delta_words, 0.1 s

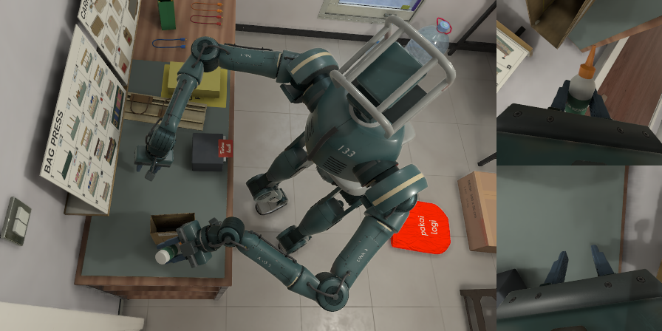R -197 1153 474, -32 95 -4, -94 -32 -9, 44. L -103 1042 180, -83 53 -18, 42 37 -83, 34. Base. Camera 1259, 11 91 40, 99 -12 0

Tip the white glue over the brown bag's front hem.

R left 1 away 4 tipaway 1 tipright 1 L right 3 down 19 near 1 tipaway 3 ccw 5 tipleft 1 close 4 B500500500
